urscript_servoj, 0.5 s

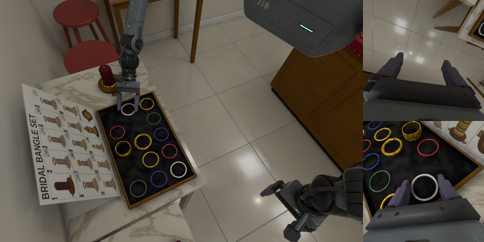R joints 32 65 -89 85 5 12 -125, 444 -345 26, 54 52 -66, 69 -72 0, 67. L joints 85 68 -100 122 -75 -10 -45, 377 326 228, 3 -4 -100, -12 -99 3, 94. Torso joints 633. Base. Camera 643 169 829, -37 -33 -87, -73 68 5
servoj([0.5603, 1.1420, -1.5447, 1.4770, 0.0861, 0.2116, -2.1773]) # right
rq_move(73) # right
servoj([1.4784, 1.1945, -1.7481, 2.1206, -1.3158, -0.1663, -0.7873]) # left
rq_move(0) # left
set_torso([0.633])
set_base([0.000, 0.000, 0.0000])

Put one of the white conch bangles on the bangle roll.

servoj([0.5726, 1.1949, -1.5333, 1.5521, 0.0696, 0.1777, -2.1607]) # right
rq_move(86) # right
set_base([0.000, 0.000, 0.0003])
